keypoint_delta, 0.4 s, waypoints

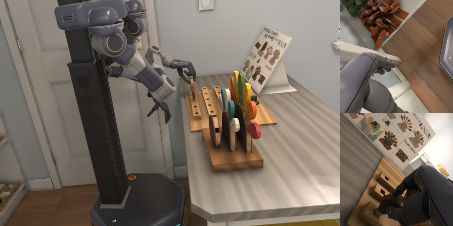R 61 464 1479, 36 92 -13, 93 -35 6, 7, tips 15 31 125, 16 62 126, 6 43 74, -10 40 66, -21 39 60. L -154 748 1671, -42 91 6, -90 -42 12, 96, tips 15 12 123, 21 -106 124, 4 -106 125, -13 -107 122, -28 -104 102. Base. Camera 1310, -4 40 92, 99 11 0

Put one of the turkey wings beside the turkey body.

R500504500506498500493503499t500507498i500492498m500500500r499500500l500500500 L500500500500500500500500500 B500500500
